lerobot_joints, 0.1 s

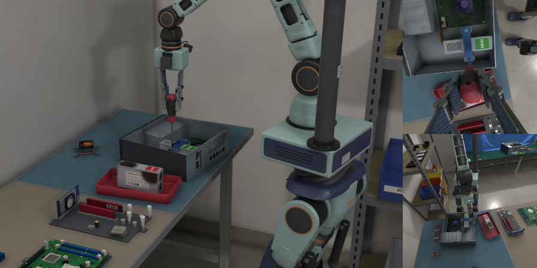R joints -7 22 8 108 -4 50 -88, 475 111 256, 0 1 -100, -96 -27 -1, 29. Torso joints 436. Base. Camera -775 1574 945, 56 -73 -38, -79 -61 0
{"j1.pos": -6.9, "j2.pos": 22.0, "j3.pos": 8.3, "j4.pos": 107.6, "j5.pos": -3.7, "j6.pos": 50.3, "j7.pos": -88.5, "grip.pos": 21, "t1.pos": 435.7, "forward.pos": 0.0, "left.pos": 0.0, "turn_left.pos": 0.0}

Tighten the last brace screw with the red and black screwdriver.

{"j1.pos": -12.8, "j2.pos": 22.1, "j3.pos": 1.4, "j4.pos": 107.8, "j5.pos": -0.5, "j6.pos": 49.8, "j7.pos": -66.6, "grip.pos": 14, "t1.pos": 435.6, "forward.pos": 0.0, "left.pos": 0.0, "turn_left.pos": 0.0}
